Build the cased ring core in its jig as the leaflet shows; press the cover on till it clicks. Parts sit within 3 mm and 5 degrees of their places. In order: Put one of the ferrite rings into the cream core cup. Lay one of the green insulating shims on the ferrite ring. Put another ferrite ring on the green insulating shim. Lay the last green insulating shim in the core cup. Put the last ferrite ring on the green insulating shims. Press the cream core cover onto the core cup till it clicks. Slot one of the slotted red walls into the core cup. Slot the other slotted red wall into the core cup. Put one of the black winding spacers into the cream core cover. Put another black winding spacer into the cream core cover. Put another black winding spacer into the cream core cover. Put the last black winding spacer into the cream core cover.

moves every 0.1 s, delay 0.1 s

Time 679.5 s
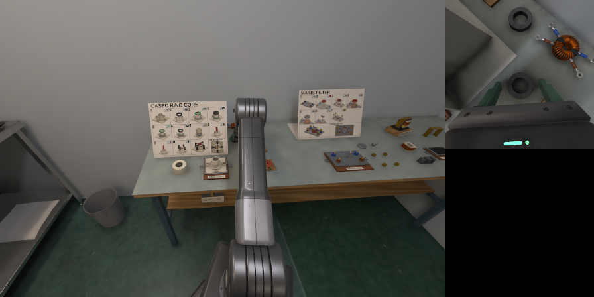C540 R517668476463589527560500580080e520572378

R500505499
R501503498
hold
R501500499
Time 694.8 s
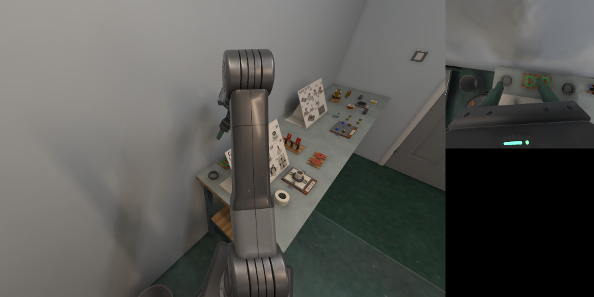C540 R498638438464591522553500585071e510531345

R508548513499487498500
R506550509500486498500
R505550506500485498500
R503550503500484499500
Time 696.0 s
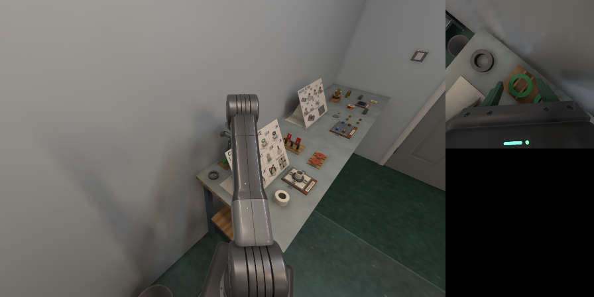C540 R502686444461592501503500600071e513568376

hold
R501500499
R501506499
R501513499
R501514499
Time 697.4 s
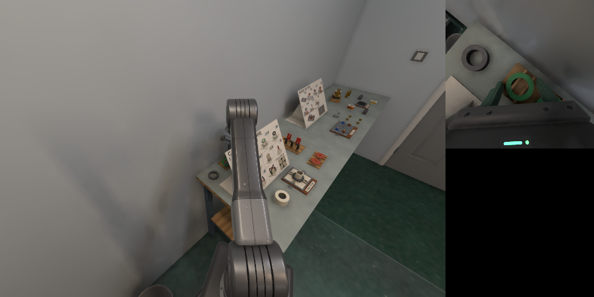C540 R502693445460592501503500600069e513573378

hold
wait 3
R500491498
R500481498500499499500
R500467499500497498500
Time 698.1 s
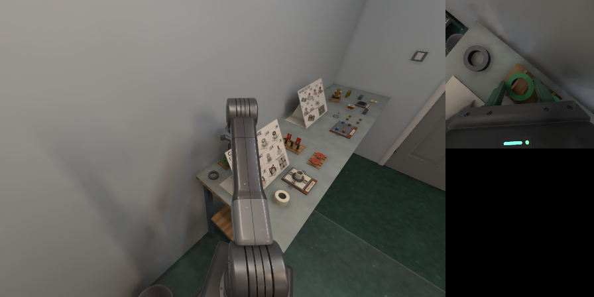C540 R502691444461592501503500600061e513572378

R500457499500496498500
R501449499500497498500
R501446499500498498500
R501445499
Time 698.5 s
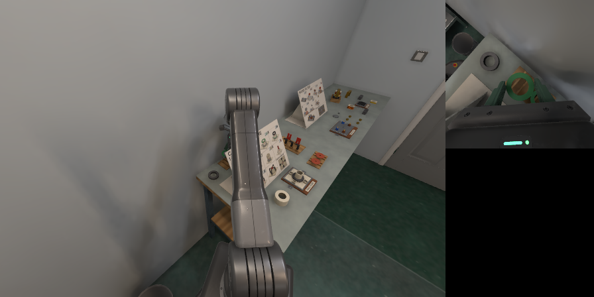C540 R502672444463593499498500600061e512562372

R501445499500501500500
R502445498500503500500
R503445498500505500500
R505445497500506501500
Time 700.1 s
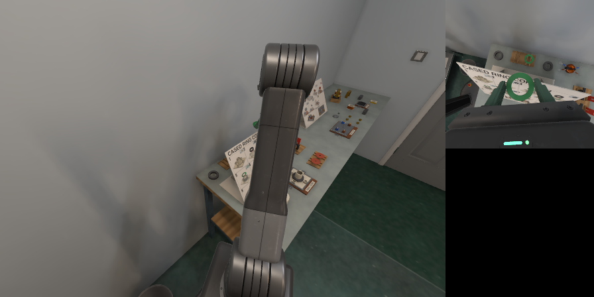C540 R543617430463591520548500588061e529528339

R542533489500516500500
R541534489500516499500
R540535489500516499500
R539536489500516499500
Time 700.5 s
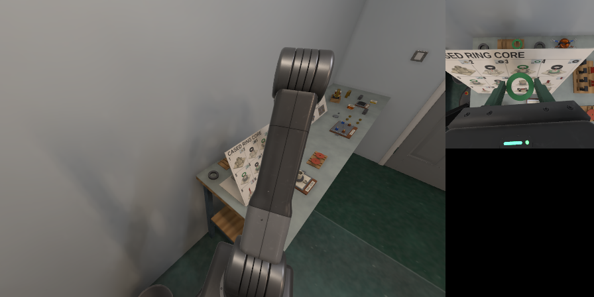C540 R561632426469591528567500574061e537530340

R540535489500517499500
R540535489500517499500
R540535489500516499500
R540536490499516499500
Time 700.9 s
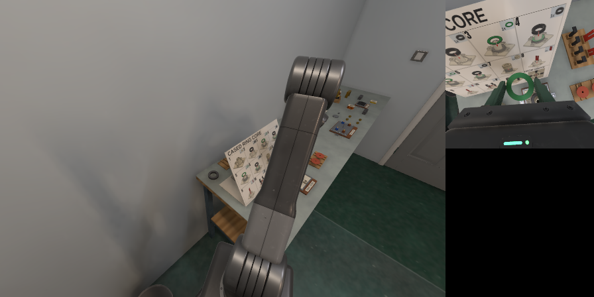C540 R578647421477591534584500555061e546535342

R539537490499517499500
R537538490500517499500
R535538490500516499500
R530537491500514499500
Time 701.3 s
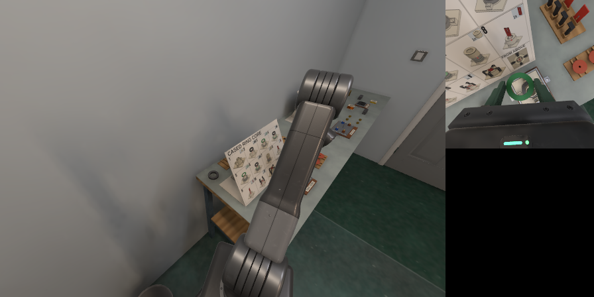C540 R595664417487591538594500533061e556543347

R523535494500512500500
R513527496500509500500
R504518498500505499500
R500508499500502499500
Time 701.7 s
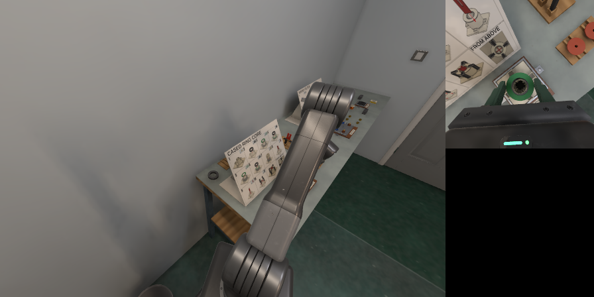C540 R604678415493592539598500517061e563551351

hold
hold
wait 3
R498499500
hold
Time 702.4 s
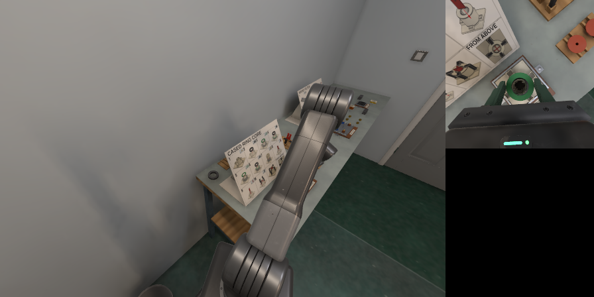C540 R604679415493592539599500517061e564553352

hold
hold
R498502497
R498505496
R499507497
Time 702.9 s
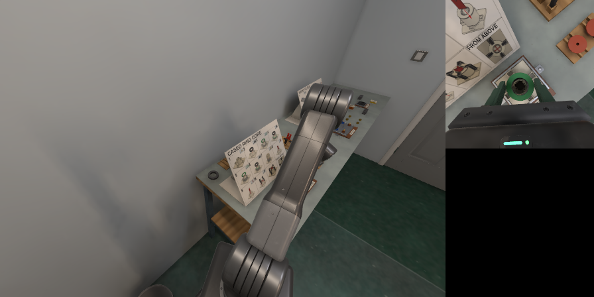C540 R603680415493592539599500517061e564553352

R499507498
R499510499
R499512499
R499513500
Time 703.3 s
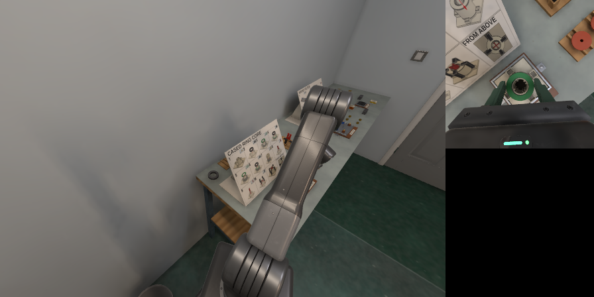C540 R603683414493592539599500517061e565555353

R499513499
R499509499
R500504499500500500510
hold
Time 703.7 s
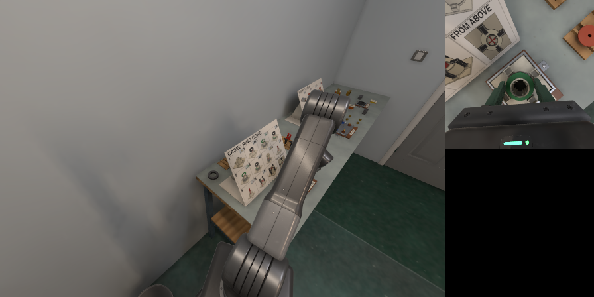C540 R603689414493592539599500517061e566558355

R499500499
hold
hold
hold
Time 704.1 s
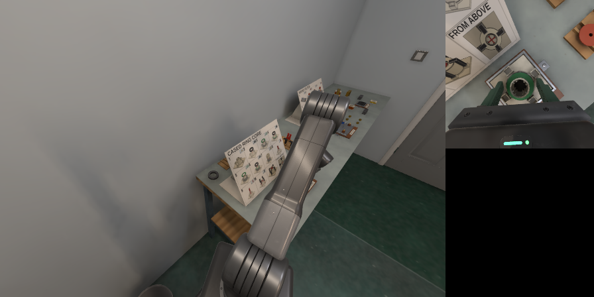C540 R603689414493592539599500517071e566559355

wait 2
R499491500
R499482499501501500500
R497473497503504500500
R492467494505508501500
R483467487507513502500
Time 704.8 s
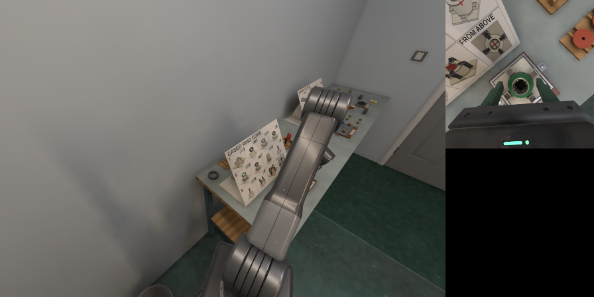C540 R603683414494591541599500514071e564554352

R474472479508516503509
R467477473507517504500
R463481471505517504500
R460486470504517504500
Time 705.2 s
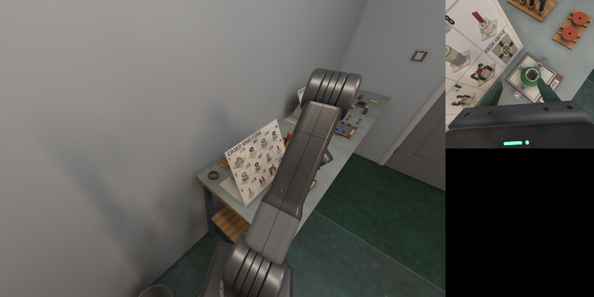C540 R593671406501586551600504492080e557540343

R459489469503517503500
R458490469502517502500
R457492469501516502500
R457494468500514501500
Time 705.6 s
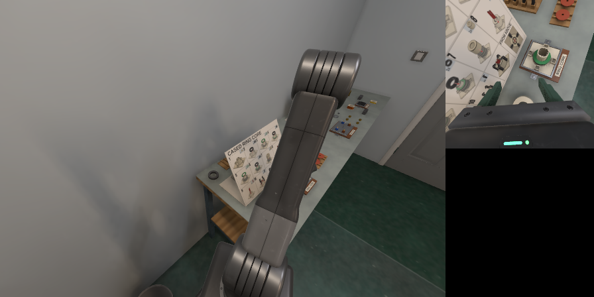C540 R576665393511583554594509467080e545529335

R459495470499513500500
R469498477499509500500e485491489
R480500486499505500500e498495491
R488499491499503500500e498497494
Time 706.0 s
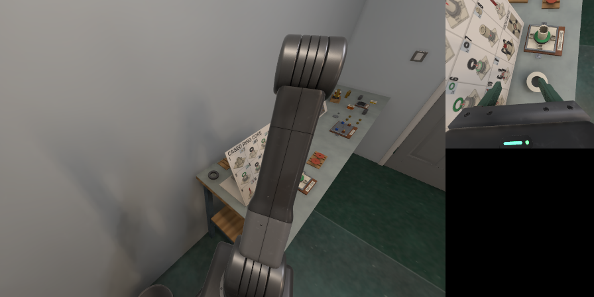C540 R560663382521584551586509450080e535523329

R488499491499502500500e492497498
R486499492499502500500e489497499
R486499492499503500500e488498499
R483499489499504500500e486497498
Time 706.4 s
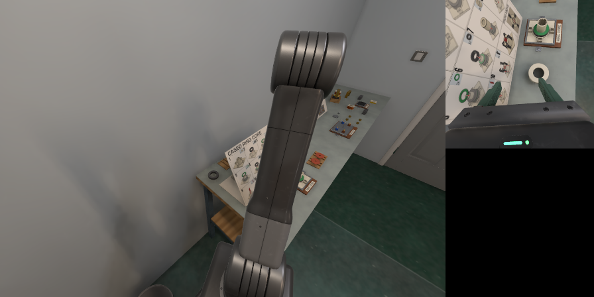C540 R554663378523584548584508446080e532522327

R471499482498505499500e478496496
R458499476497506497500
R452499475496506496500
R451500477497502497500
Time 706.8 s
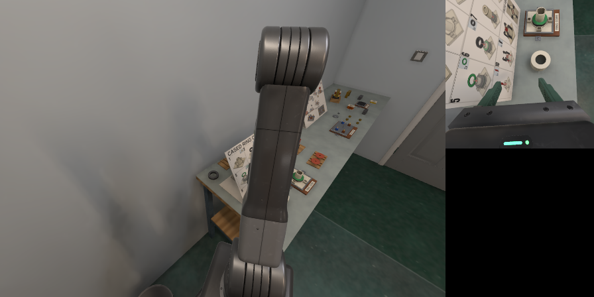C540 R541662371529585544580504440080e522520326

R450502480499493498500
R449504484501486498500
R448505492503483498500
R448506502503482499500
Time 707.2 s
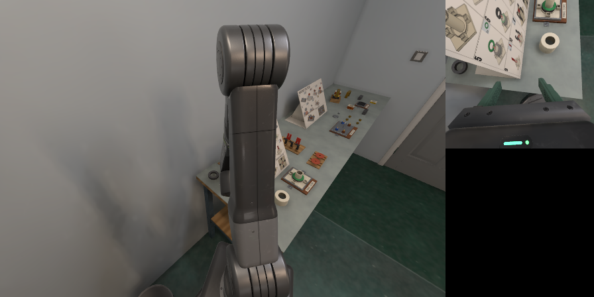C540 R520663362529584545584500446080e506520325

R451507515504483499500
R456508528505487499500
R464508539505491499500
R473508545506494498500
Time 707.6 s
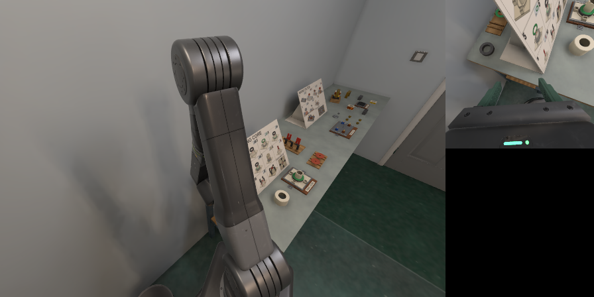C540 R499666368520581556594500467080e490524328

R479509549506496498500
R483510551506498499500
R488510551506500499500
R490512551506501499500
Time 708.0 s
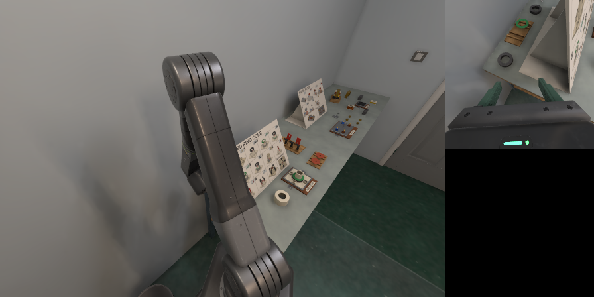C540 R488671392518575564596500473080e482535341

R492515551506501499500
R494518548506501498500
R497521540506501499500
R498523530505501499500
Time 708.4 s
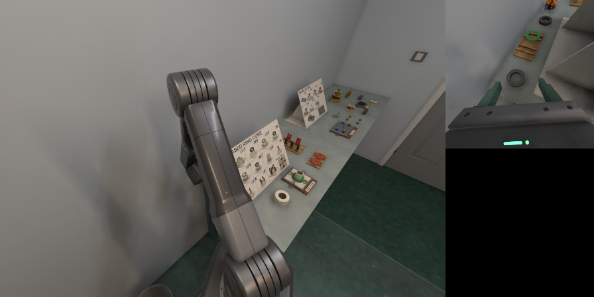C540 R485677411521569569596499471080e480544350

R500519517
R501514506502500500500
R501506500
hold
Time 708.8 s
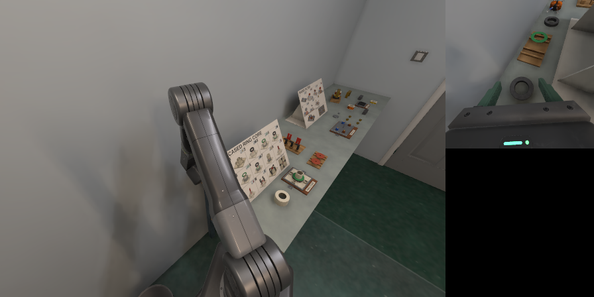C540 R484686419522566572596500470080e476554358

hold
R501499499
hold
hold
R502499499
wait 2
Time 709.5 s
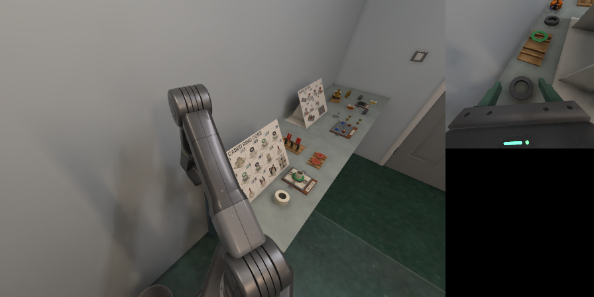C540 R484686420522566572596500471080e476555358

hold
R502503501
R503507504
R503512505
R502514503
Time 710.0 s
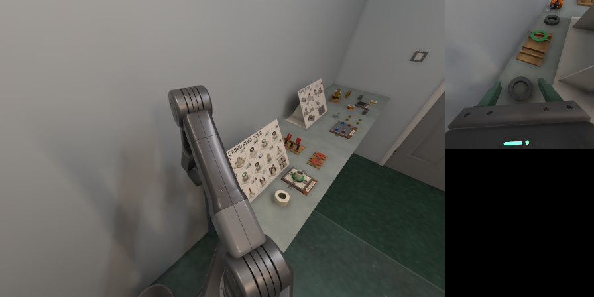C540 R485688421522566572596500471080e476557360

R502512501
R501509499
R501505498
R500503499
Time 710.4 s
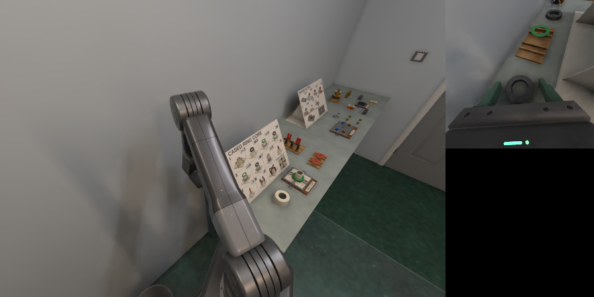C540 R485694422522566572596500470080e475562362

R500501499
hold
R501499499500500500470
hold
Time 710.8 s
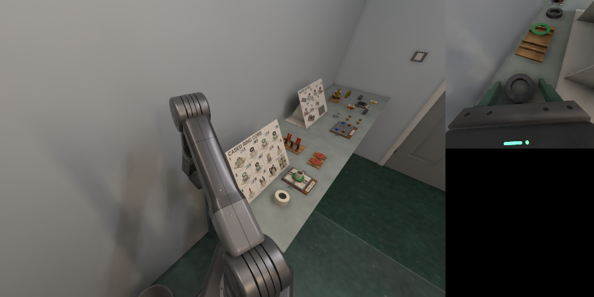C540 R485695421522566572596500471080e474563363

hold
hold
hold
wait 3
R500491498
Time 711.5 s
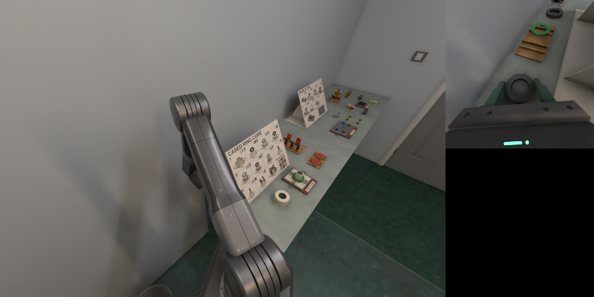C540 R485695422522566572596500471062e474563363

R501482496
R502471485500499500500
R503465472499499500500
R504465461498499500500
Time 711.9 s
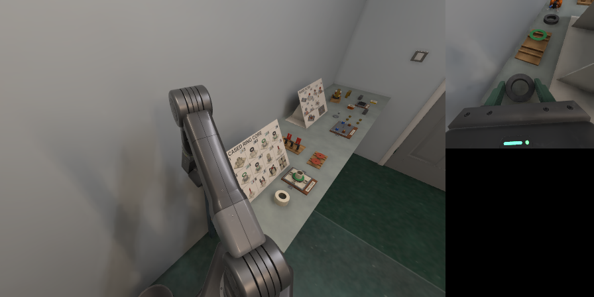C540 R486686417521566572596500471062e476556359

R506470455498499501500
R508473452498499501500
R510475450498500500500
R513476450498501500500
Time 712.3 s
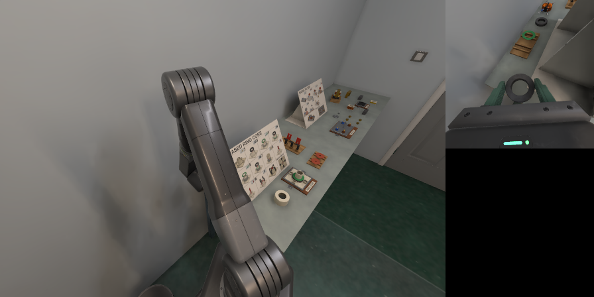C540 R488673399520569570596500473062e478541346

R516478450498501501500
R520478452498503501500
R526478455498505500500
R535478463498508500500
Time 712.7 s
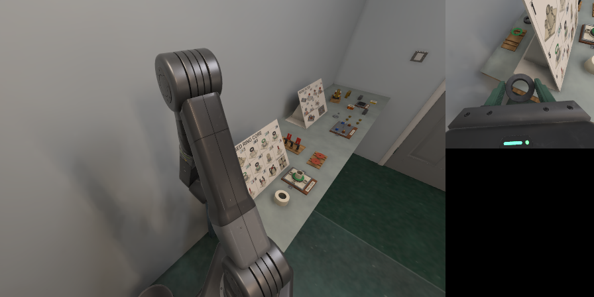C540 R495664378521571568595500470062e482529332

R543479473498512500500
R550481488499515500500
R554484501500517500500
R555488512500517500500
